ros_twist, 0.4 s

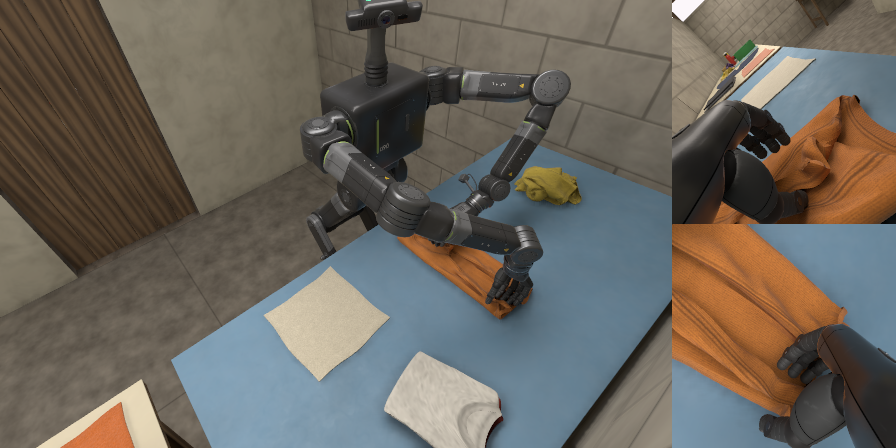R 517 -38 833, -2 -50 -86, 3 86 -50, 50, tips 15 14 124, 21 79 126, 4 79 125, -13 79 122, -29 78 110. L 271 19 845, -8 -37 -92, 19 90 -38, 51, tips 15 -14 125, 21 -80 126, 4 -80 126, -13 -80 122, -28 -79 110. Base. Camera 760 -682 1712, -61 39 -69, 61 79 -9

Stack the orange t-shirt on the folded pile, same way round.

right_twist: {linear: {x: 0.003, y: 0.005, z: 0.004}, angular: {x: 0.14, y: -0.02, z: 0.01}}
right_gripper: {position: 0.053}
right_thumb: {thumb_x: 0.000, thumb_y: 0.000, thumb_z: 0.000}
right_index: {index_x: 0.000, index_y: 0.000, index_z: 0.000}
right_middle: {middle_x: 0.000, middle_y: 0.000, middle_z: 0.000}
right_ring: {ring_x: 0.001, ring_y: 0.003, ring_z: -0.001}
right_little: {little_x: 0.004, little_y: 0.006, little_z: -0.001}
left_twist: {linear: {x: 0.000, y: 0.004, z: 0.006}, angular: {x: 0.23, y: -0.04, z: 0.00}}
left_gripper: {position: 0.052}
left_thumb: {thumb_x: 0.000, thumb_y: 0.000, thumb_z: 0.000}
left_index: {index_x: 0.000, index_y: 0.000, index_z: 0.000}
left_middle: {middle_x: 0.000, middle_y: 0.000, middle_z: 0.000}
left_ring: {ring_x: 0.000, ring_y: 0.000, ring_z: 0.000}
left_little: {little_x: -0.001, little_y: -0.005, little_z: -0.003}
cmd_vel: {linear: {x: 0.000, y: 0.000}, angular: {z: 0.000}}
